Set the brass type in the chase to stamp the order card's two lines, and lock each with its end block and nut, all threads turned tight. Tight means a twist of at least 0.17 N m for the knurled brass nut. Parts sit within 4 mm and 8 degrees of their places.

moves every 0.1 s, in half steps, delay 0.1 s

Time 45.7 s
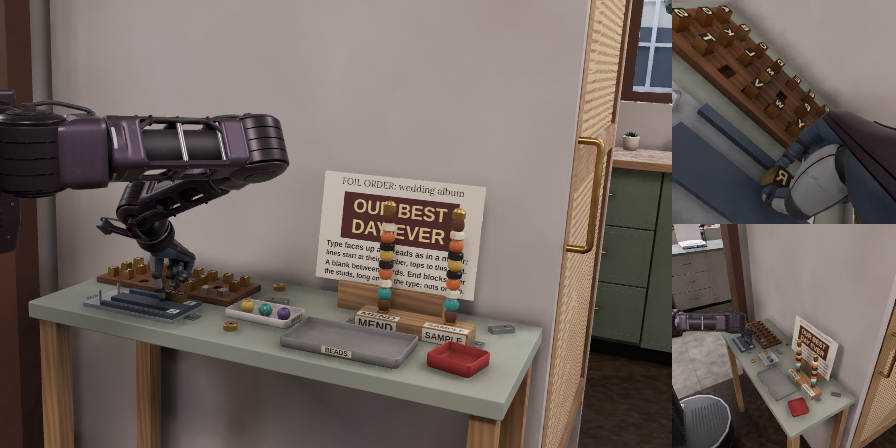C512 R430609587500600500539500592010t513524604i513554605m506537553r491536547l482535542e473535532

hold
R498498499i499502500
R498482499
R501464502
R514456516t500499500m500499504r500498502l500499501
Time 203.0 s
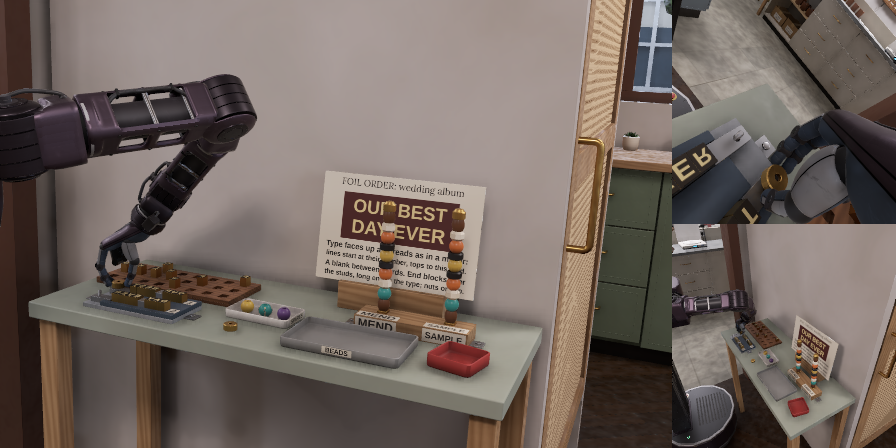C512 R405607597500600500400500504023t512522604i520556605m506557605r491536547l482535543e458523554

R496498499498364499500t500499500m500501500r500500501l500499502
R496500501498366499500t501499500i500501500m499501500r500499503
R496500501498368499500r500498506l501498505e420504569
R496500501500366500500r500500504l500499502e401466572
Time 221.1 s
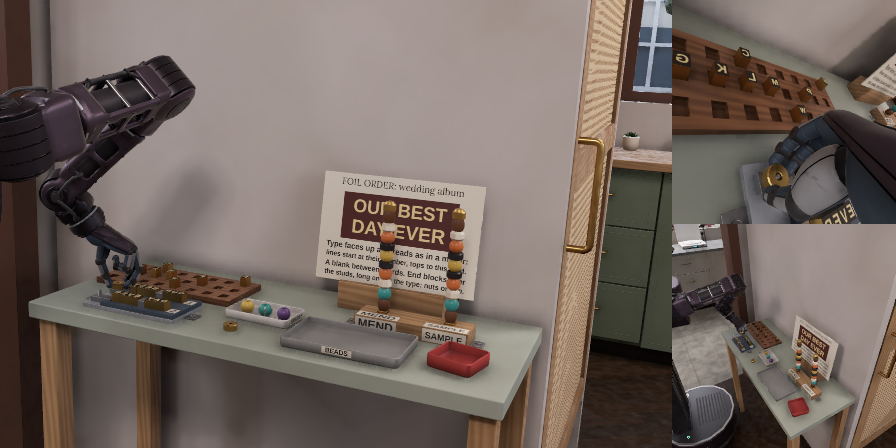C512 R405608597499600500596501529016t512525604i521553605m504554605r492534550l482533545e428517578

R499498502501604498500t502512497r500501498l500501498e467500514
R499498502500602500500t502511497e479504509
R499498502500602500500i498493498e488506505
R499498502500604500500t502513496r499501499l500501500e497510503
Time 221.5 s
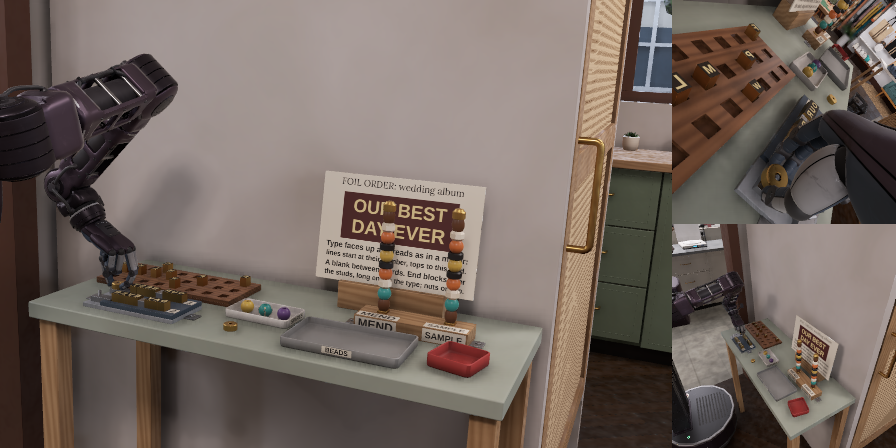C512 R405608597500600500592500461017t513524604i521554605m505554605r492535548l482534543e421518580

R499498502501604498500t502515495i498492497m499492497
R499498502501604498500t502516495i498491497m499491497e520514495
R500498500500602500500t503518494i498490496m500490496r500501499
R500498500500602500500t503519493i498489496
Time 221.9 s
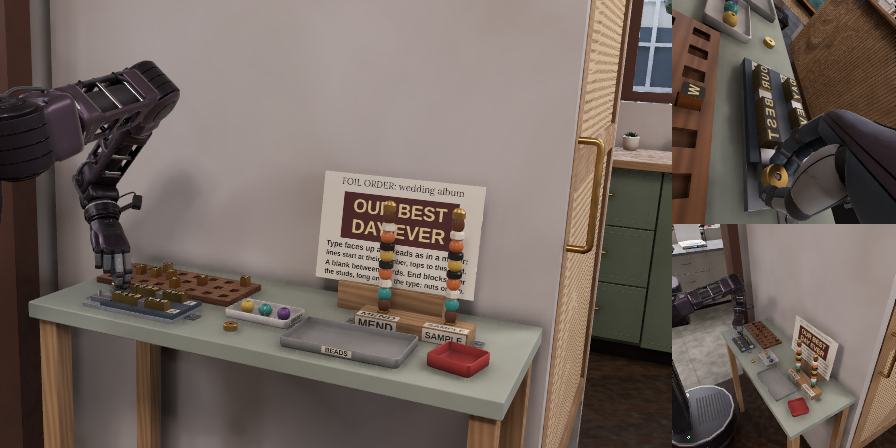C512 R405608597500600500544500410017t513524604i520554605m505554605r491535547l482535543e423520580

R500498500500602500500m500490495
R500498500500602500500
R500498500502602501500t502519493m499489495e573520462
R501498498501604498500i498488496e588528446
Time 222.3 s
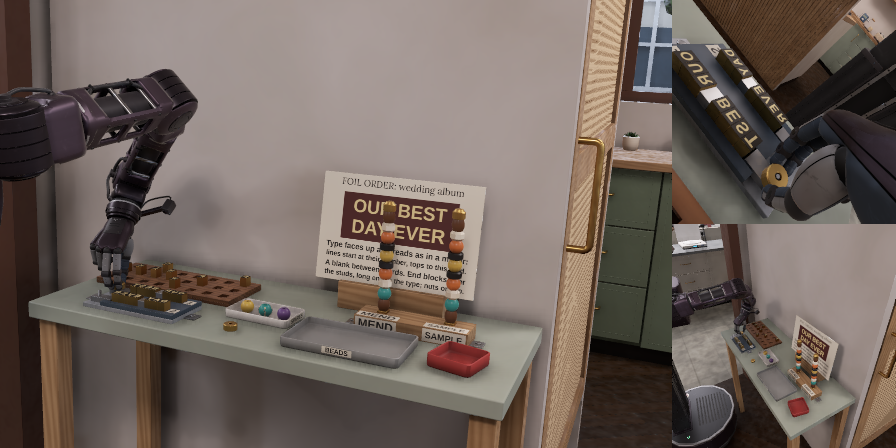C512 R405608598500600499477499403017t513525604i520554605m505554605r491536547l482535543e432523577

R501498498501602498500
R499498498500602500500e578518437
R498498499502604501500
R499498498502602501500
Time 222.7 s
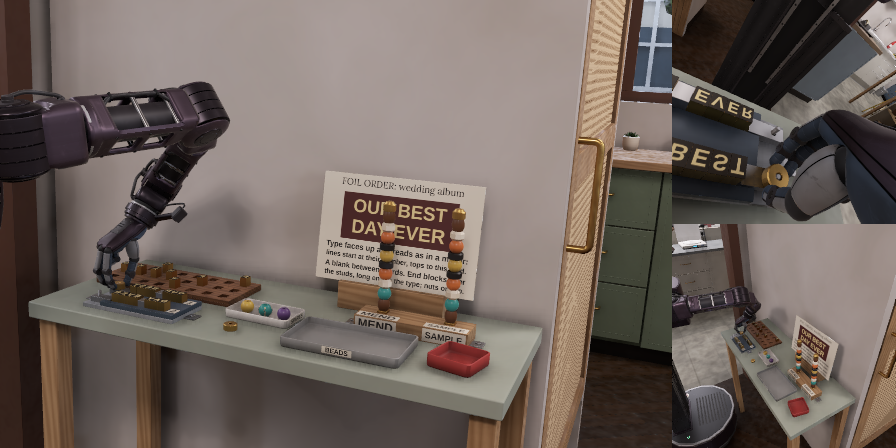C512 R405608597501600499420500440016t513525604i520554605m504553605r491536547l482535543e447527566

R499498498500600500500t503518494i498489496m501490496
R498498499500572500500
R498498499502534501500
Rt505517495i498491498m499490496
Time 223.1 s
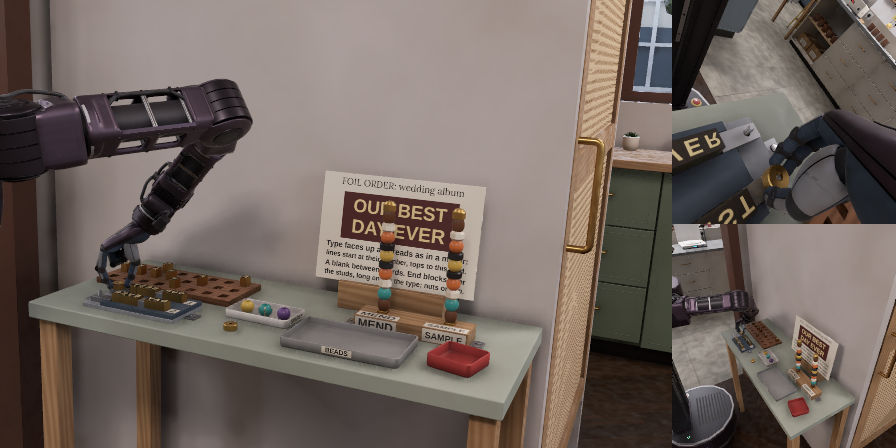C512 R405608597500600499400500499017t511525604i521553605m506554606r491536547l482535543e456525556

Rt506516495i498492498
R498498501500500500500t506515495
Rt504509498i498495499m500494498
Rt500502500i500499500m501499500
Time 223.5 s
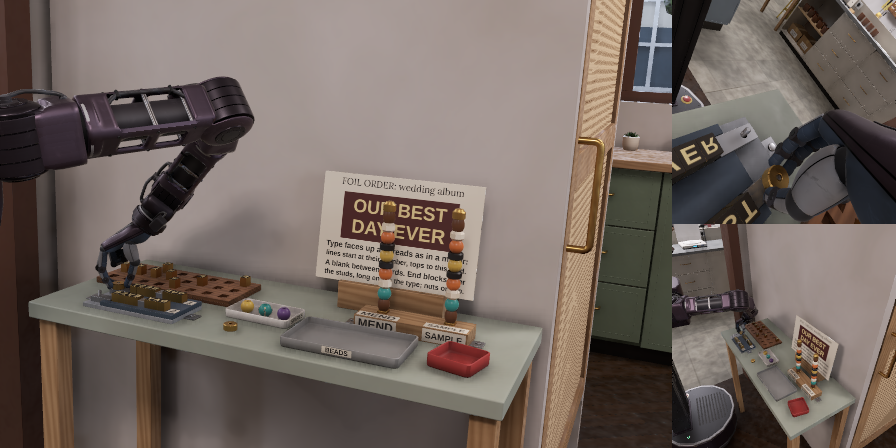C512 R405608597500600500400500502017t511524604i521552605m505554606r491536547l482535543e457524556

Rt499498500i500502500m501502500
Rt499497500i500504500m500504500
Rt500496499i500505499m500505499r500499501l500500501
Rt501496500i499505500l500500502
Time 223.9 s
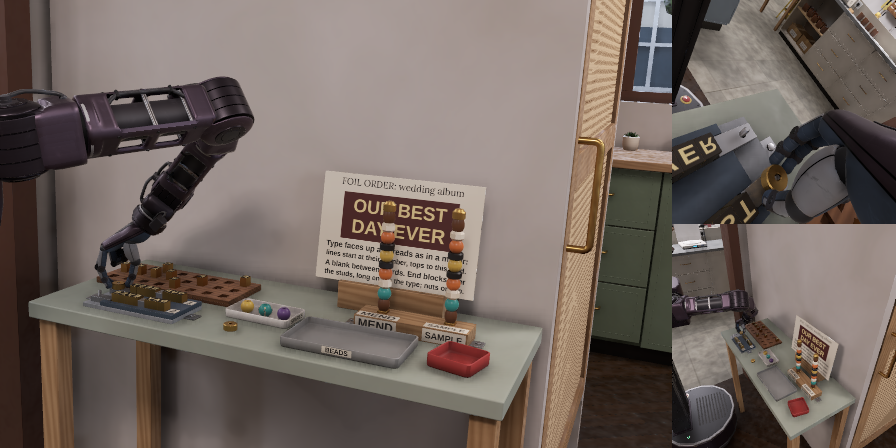C512 R405608597500600500400500502023t511521604i521556606m506557606r491536547l482535543e457524556

Rt502498500i499503500r500498505l500499503
Rr500499504l501498505
R498496499
R498488499m500499500r500500502l500500502
